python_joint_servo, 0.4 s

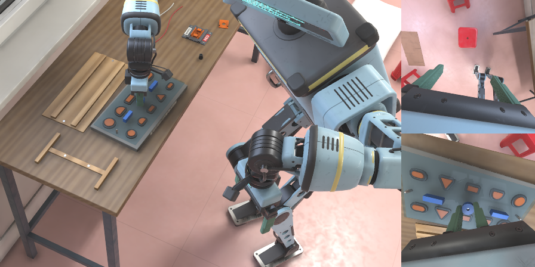R joints 123 53 -109 117 -97 74 92, 448 -247 48, 0 0 -100, 45 89 0, 25. L joints 11 122 33 112 121 -87 36, 429 364 307, 0 0 -100, 0 -100 0, 110. Torso joints 343. Base. Camera 919 911 1456, -32 -53 -78, -89 44 7
right.servo_j([2.155, 0.929, -1.898, 2.051, -1.693, 1.296, 1.600])
right.gripper.move(0.025)
left.servo_j([0.193, 2.137, 0.579, 1.954, 2.118, -1.513, 0.630])
left.gripper.move(0.110)
torso.move(0.343)
base.move(0.000, 0.000, 0.000)

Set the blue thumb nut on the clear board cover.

right.servo_j([2.123, 0.936, -1.862, 2.051, -1.706, 1.314, 2.463])
right.gripper.move(0.014)
left.servo_j([0.192, 2.138, 0.579, 1.953, 2.118, -1.513, 0.629])
